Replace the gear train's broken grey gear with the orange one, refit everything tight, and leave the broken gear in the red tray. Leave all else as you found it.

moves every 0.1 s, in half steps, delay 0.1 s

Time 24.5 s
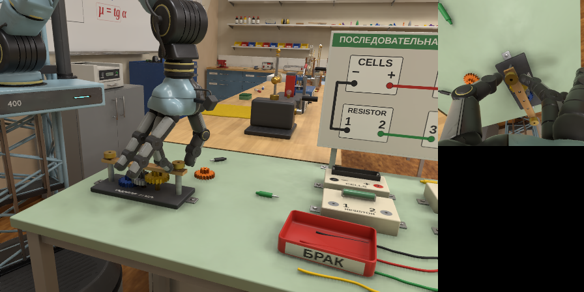C517 R480557414500600501422500438033t500470676i530625656m500527678r470618663e415416475

R501500502498596501500
R500500500498596501500
R499500498498594501500
R500500500498594501500
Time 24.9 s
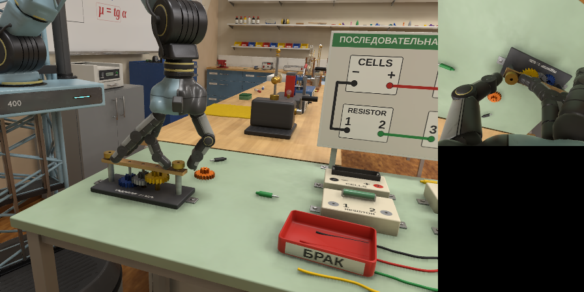C517 R480557414500600500400500505033t500470676i530625656m500527678r470619662e421418483

R500500500498596501500
R500502500498582501500e521512524
R500500500500544500500
R499500498500512500500
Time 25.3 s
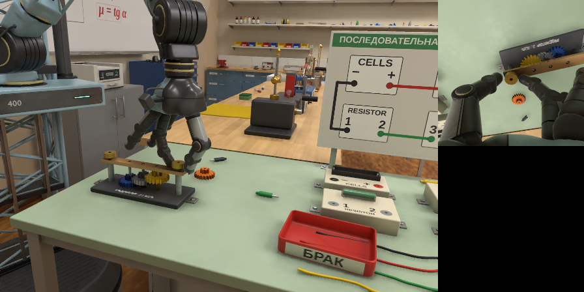C517 R480557414500600500422500563033t500470676i530625656m500526677r470619662e426420490

hold
hold
R501500502500496500500t500502500m500499500
R501500502500496500500t500504500m500496500
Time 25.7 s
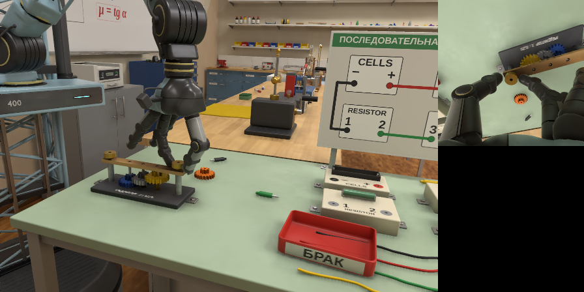C517 R480557414500600500423500564033t500470676i530625656m500526677r470619662e426420490

R500500500500496500500
R500500500500494500500t500504500
R500500500500490500500t500504500m500496500
R500500500500482500500t500504500m500501500
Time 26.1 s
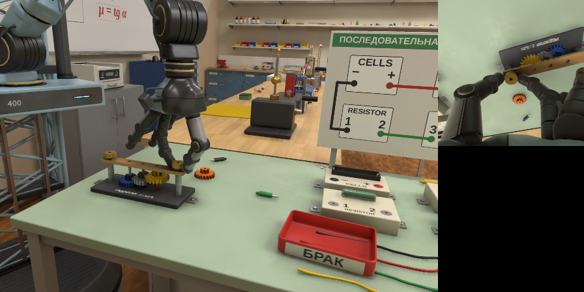C517 R480557414500600500420500560026t500474676i530625656m500524678r470619662e426420489

R499500498500452500500t500501500i500499501m500498500
R499500498502422499500t500504498i500495505m500492497r500503497
R499500498502406499500t500508497i500493506m500486495r500499501
R500500500502404499500i500493506m500486495r500495504
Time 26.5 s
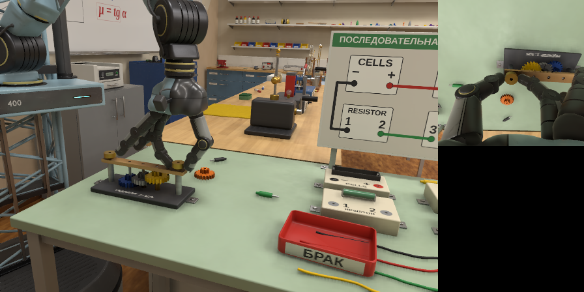C517 R480557414500600500403500523023t500476675i530623659m500523677r470618663e423419486

R500498500502404499500t500508498i500492506m500486496r500494504
R500498500502404499500i500492506r500494504
R500498500502402499500i500492506r500494504
R500500500502402499500t500508497i500492505r500492505
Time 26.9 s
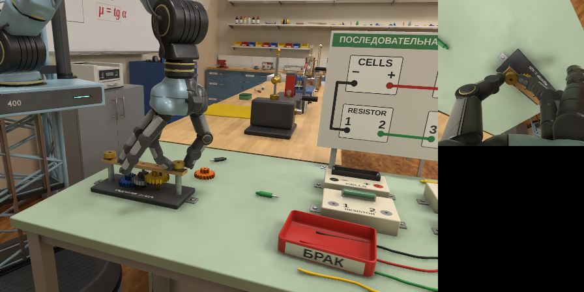C517 R480557414500600500412500453022t500477675i530613667m500522677r470611668e418416479

R500500500502404499500i500492505r500492505
R500498500502404499500
R501498502502404499500i500493504r500496502
R500500500502404499500
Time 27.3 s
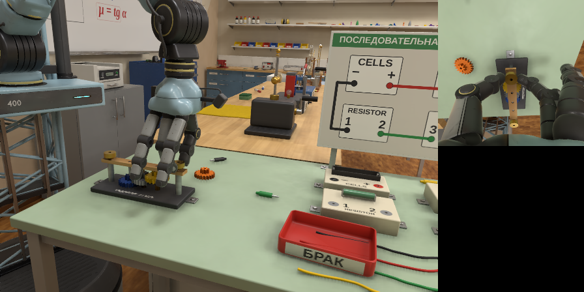C517 R480557414499600500466500406022t500477675i530604672m500522677r470603673e413415472

R500500500502404499500
R500498500502404499500i500497501r500497501
R500498500502404499500
R501500502502404499500i500498501r500497501
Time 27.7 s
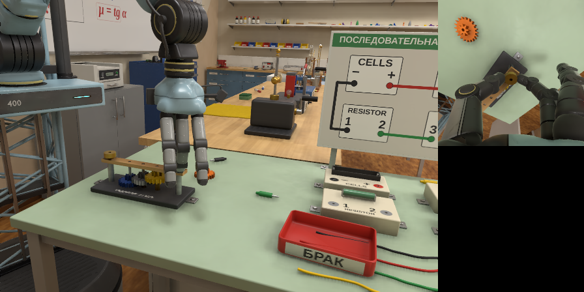C517 R480557414500600499536500407022t500476675i530598675m500522677r470599675e408414465

R501500502502404499500i500497501r500496501
R500498500502404499500
R500498500502404499500
R501498502503404500500e472510459
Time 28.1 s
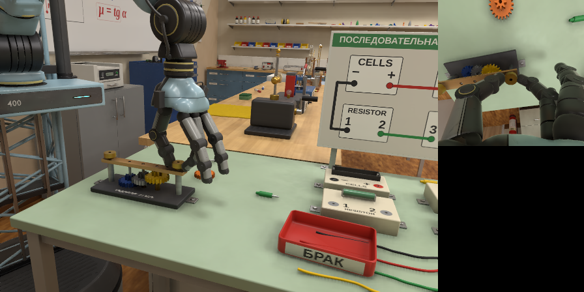C517 R480557414500600499589500454022t500476675i530595676m500521677r470594676e402415457

R501498502501404502500
R500498500500404500500
R500498503502404499500
R500498500502404499500
